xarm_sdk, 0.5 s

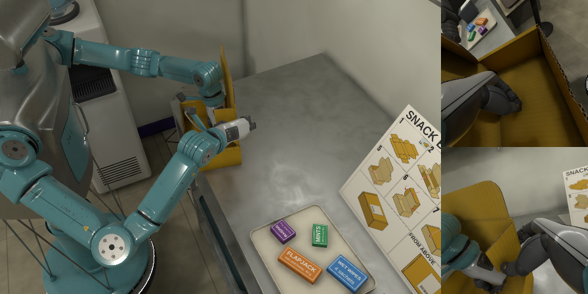R 612 -88 1000, -3 82 -58, 100 3 0, 50, tips 15 14 124, 21 79 126, 4 79 126. L 566 -3 864, -15 30 -94, -42 84 34, 0, tips 12 -42 125, 19 -47 122, 4 -47 123. Base. Camera 546 -907 1788, 2 68 -73, 99 -12 -8
right.set_servo_cartesian([611.9, -88.0, 999.6, -179.7, -54.8, 91.4])
right.set_gripper_position(445)
right.move_thumb(14.6, 13.6, 124.1)
right.move_index(21.0, 78.7, 125.8)
right.move_middle(3.9, 78.9, 125.7)
left.set_servo_cartesian([565.6, -2.7, 863.7, 160.1, 0.0, -153.6])
left.set_gripper_position(0)
left.move_thumb(12.1, -41.9, 124.5)
left.move_index(19.0, -46.6, 122.2)
left.move_middle(3.9, -46.7, 122.9)
base.move(0.0, 0.0, 0.0)

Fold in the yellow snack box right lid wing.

right.set_servo_cartesian([614.8, -80.5, 998.1, -179.6, -54.8, 91.2])
right.set_gripper_position(438)
right.move_thumb(17.0, 14.7, 125.1)
right.move_index(21.0, 79.5, 126.0)
right.move_middle(3.9, 78.7, 125.7)
left.set_servo_cartesian([565.7, 1.4, 853.2, 159.9, -0.3, -153.5])
left.move_thumb(18.5, -73.0, 109.0)
left.move_index(19.8, -34.9, 116.5)
left.move_middle(4.4, -41.0, 120.1)
